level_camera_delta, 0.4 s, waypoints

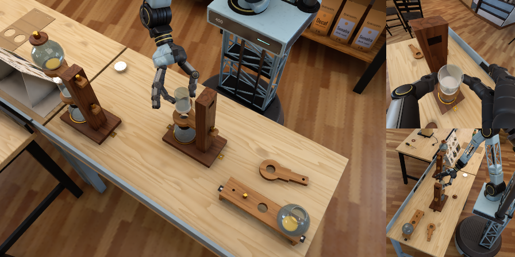R -57 846 650, 29 62 -73, -92 -3 -39, 48, tips 0 -37 176, 30 95 177, 0 34 178, -30 94 176. Camera 1116, -2 86 52, 100 2 0

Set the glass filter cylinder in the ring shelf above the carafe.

R501507496500500500485t500514497i500500500m500479494r500501499
